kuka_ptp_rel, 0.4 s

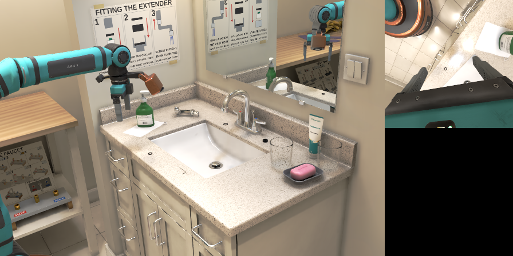R joints -51 -4 98 0 86 51, 409 432 161, 0 0 -100, 0 100 0, 110. Base. Camera 870 -996 733, -13 91 -41, 99 11 -6

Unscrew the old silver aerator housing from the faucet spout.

PTP_REL {A1 -0.01, A2 -0.13, A3 0.06, A4 -0.01, A5 0.01, A6 0.01}
SET_base({forward 26.0, left 47.0, turn_left -4.65})
